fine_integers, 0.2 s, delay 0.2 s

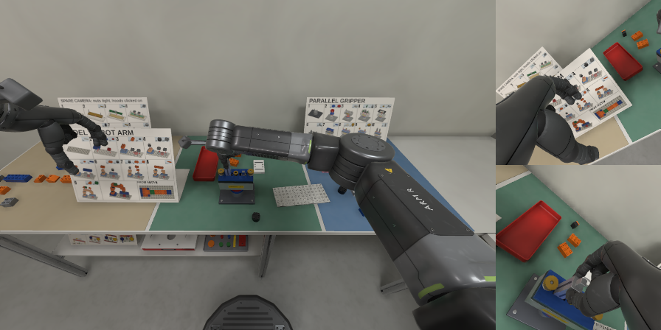R 527 78 1026, 2 -2 -100, 100 2 2, 5, tips 17 33 124, 17 61 125, 7 45 63, -10 43 56, -22 42 50. L 366 360 1214, 0 0 -100, -100 0 0, 76, tips 15 -1 124, 24 -92 125, 6 -92 125, -10 -40 66, -22 -39 59. Base. Head 0 45. Camera 74 3 1473, 71 0 -71, 0 -100 0
52733,7785,102637,21816,22177,-49,546,1673,3270,12388,1700,6114,12529,656,4518,6289,-996,4310,5574,-2193,4200,5045,36581,35963,121440,22158,-22218,-1,7615,1511,-118,12444,2392,-9224,12493,645,-9243,12548,-1010,-4022,6608,-2165,-3917,5915,0,0,0,9,7844

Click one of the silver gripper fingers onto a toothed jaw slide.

52667,7753,101866,21837,22153,-56,0,1946,5886,11291,2001,3410,11332,656,4529,6294,-1008,4332,5562,-2156,4202,5036,36503,35960,121465,22159,-22219,0,7633,1518,-32,12444,2395,-9285,12540,644,-9226,12547,-1016,-4032,6534,-2143,-3918,5918,-2,9,1,-4,7844
